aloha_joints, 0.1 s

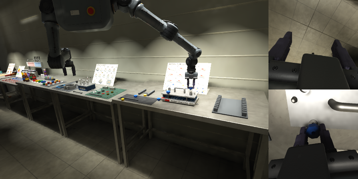R joints -16 52 16 41 -58 -21 -138, 159 -718 119, -1 -1 -100, 30 96 -1, 30. L joints -12 2 13 114 19 -104 -48, 342 361 260, 0 0 -100, -29 -96 0, 94. Torso joints 761. Base. Camera -1034 -328 505, 95 6 -30, 4 -100 -8
[-0.210, 0.036, 0.222, 1.994, 0.334, -1.810, -0.834, 1.00, -0.274, 0.901, 0.274, 0.719, -1.017, -0.367, -2.414, 0.32, 0.761, 0.000, 0.000, 0.000]

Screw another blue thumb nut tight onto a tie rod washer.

[-0.210, 0.036, 0.222, 1.994, 0.334, -1.810, -0.834, 1.00, -0.243, 0.895, 0.248, 0.679, -0.999, -0.362, -2.440, 0.01, 0.762, 0.000, 0.000, 0.000]
